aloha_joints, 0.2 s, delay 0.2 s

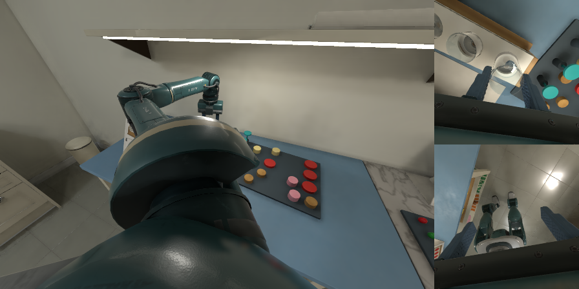R joints 129 41 -92 116 -54 97 -103, 327 -131 403, 0 0 -100, 0 -100 0, 110. L joints 91 115 -91 84 -93 89 -143, 179 704 196, -1 6 -100, 93 -36 -3, 50. Torso joints 481. Base. Head 75 39. Camera 51 83 571, 20 76 -62, 97 -25 0
[1.587, 2.013, -1.584, 1.463, -1.631, 1.547, -2.490, 0.46, 2.245, 0.709, -1.614, 2.020, -0.935, 1.699, -1.798, 1.00, 0.481, 0.000, 0.000, 0.000, 1.316, 0.674]

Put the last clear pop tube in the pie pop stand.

[1.587, 2.035, -1.657, 1.485, -1.625, 1.450, -2.485, 0.40, 2.245, 0.709, -1.614, 2.020, -0.935, 1.699, -1.799, 1.00, 0.481, 0.000, 0.000, 0.000, 1.314, 0.674]
